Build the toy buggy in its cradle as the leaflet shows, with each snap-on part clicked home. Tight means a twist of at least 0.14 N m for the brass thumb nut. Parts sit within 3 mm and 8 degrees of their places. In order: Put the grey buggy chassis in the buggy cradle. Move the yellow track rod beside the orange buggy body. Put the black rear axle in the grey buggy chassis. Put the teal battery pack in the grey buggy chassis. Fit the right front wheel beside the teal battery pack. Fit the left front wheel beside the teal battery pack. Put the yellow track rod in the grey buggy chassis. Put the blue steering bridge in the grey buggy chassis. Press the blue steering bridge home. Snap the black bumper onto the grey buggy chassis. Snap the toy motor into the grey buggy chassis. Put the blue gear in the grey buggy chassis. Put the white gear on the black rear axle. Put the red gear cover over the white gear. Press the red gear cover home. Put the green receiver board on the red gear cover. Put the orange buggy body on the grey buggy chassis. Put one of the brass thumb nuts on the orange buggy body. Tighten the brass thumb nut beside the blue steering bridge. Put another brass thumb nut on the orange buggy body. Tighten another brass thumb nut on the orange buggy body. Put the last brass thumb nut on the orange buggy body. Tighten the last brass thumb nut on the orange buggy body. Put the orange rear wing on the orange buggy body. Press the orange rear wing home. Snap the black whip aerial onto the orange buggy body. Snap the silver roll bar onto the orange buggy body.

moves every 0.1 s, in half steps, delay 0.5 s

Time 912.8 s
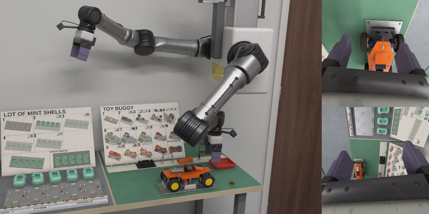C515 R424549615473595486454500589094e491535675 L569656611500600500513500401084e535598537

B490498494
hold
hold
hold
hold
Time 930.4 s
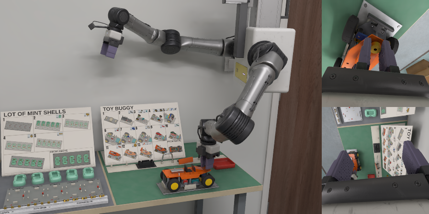C515 R443549638471595488463500593094e516535691 L557664600500600500541500409018e562588525

L498502501500606500500e454464525
L498502501502582499500
L500502500500550500500
L500502500500522500500
L500502500500508500500
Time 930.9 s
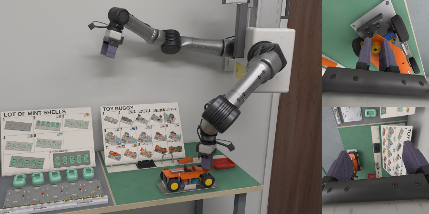C515 R443549638471595488463500593094e516535691 L557664600500600500439500421018e551580528

hold
hold
L501502502500500500510
L501502502500500500508
hold
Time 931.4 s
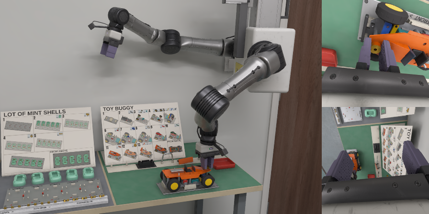C515 R443549638471595488463500593094e516535691 L557664600500600500407500462018e546575532

hold
L498500501500490500500
L498498501500450500500
L500496500500406500500
L502498499500386500500
L502500499500382500500
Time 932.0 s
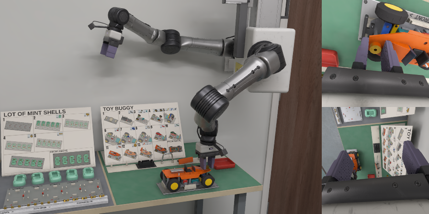C515 R443549638471595488463500593094e516535691 L557665600500600500407500463026e546575532

L500500500500380500500
L500500500500380500500
L500500500498382501500
L500502500498382501500
L500502500500382500500
